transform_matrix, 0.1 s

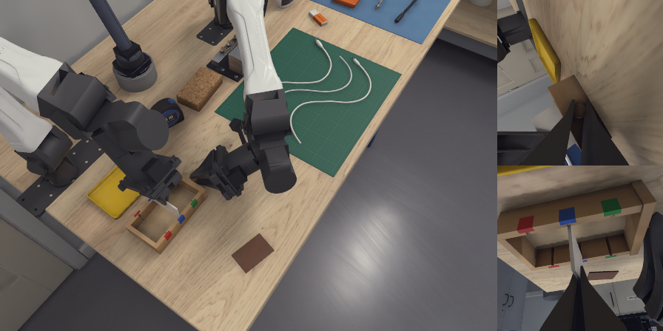R 317 -243 71, 52 0 -85, -1 100 -1, 2. L 316 -149 20, -54 -72 -44, 63 0 -77, 14. Camera 640 -403 717, -31 41 -86, 82 57 -2
right matrix: -0.854 -0.010 0.521 0.317 -0.011 1.000 0.001 -0.243 -0.521 -0.005 -0.854 0.071; gripper: 0.002
left matrix: -0.554 0.634 -0.540 0.316 0.696 -0.004 -0.718 -0.149 -0.457 -0.773 -0.439 0.020; gripper: 0.014

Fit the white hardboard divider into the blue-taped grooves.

right matrix: -0.845 -0.011 0.534 0.316 -0.013 1.000 0.000 -0.243 -0.534 -0.007 -0.845 0.069; gripper: 0.000
left matrix: -0.554 0.633 -0.541 0.316 0.696 -0.004 -0.718 -0.149 -0.457 -0.774 -0.439 0.020; gripper: 0.004
